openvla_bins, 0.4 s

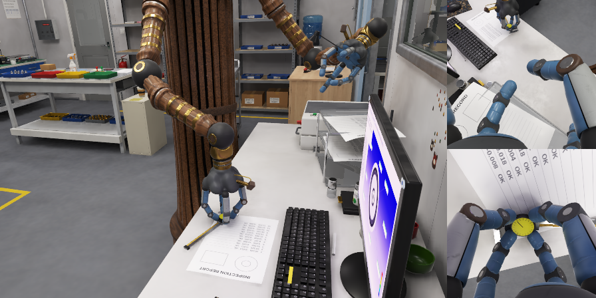R 4 221 1122, 4 93 37, -99 8 -9, 32, tips 0 -25 178, 28 0 178, 0 28 179, -25 0 177. L 397 -271 1262, -70 70 -14, -71 -67 20, 30, tips 0 25 179, 146 0 158, 0 -25 179, -146 0 158. Camera 642, -4 -93 -37

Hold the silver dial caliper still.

129 111 122 128 128 128 23 128 128 128 128 128 129 128 128 128 128 128 128 128 128 128 128 128 128 39 128 128 128 128 128 128 128 128 128 128 128 128
